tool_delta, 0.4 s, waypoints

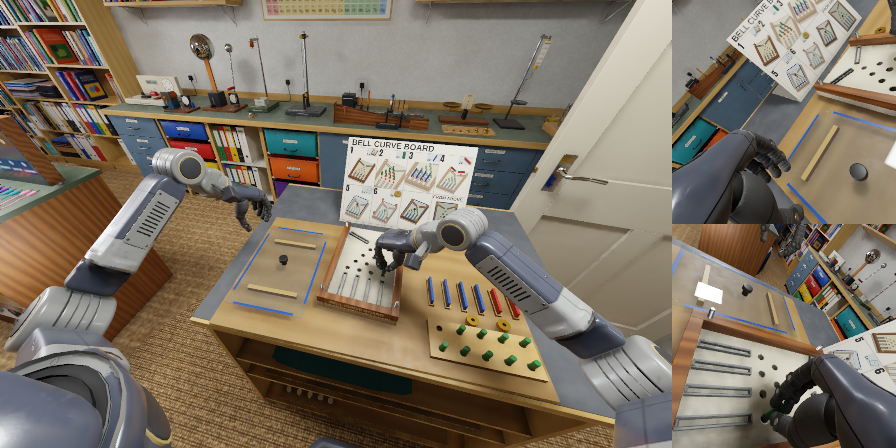R 132 483 395, -4 100 3, -69 -5 72, 2, tips 16 38 124, 24 54 125, 6 56 125, -10 42 56, -22 42 51. L -217 412 489, 0 100 0, -60 0 -80, 39, tips 15 -20 124, 21 -74 125, 4 -74 125, -12 -74 122, -28 -76 109. Base. Camera 563, 0 65 76, 100 0 0

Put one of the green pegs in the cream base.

R499500505499500500498t501509497i498495498m500495498r499501499l500500500 L501500500500500500501t500500500i500500500m500500500r500500500l500499500 B500500500
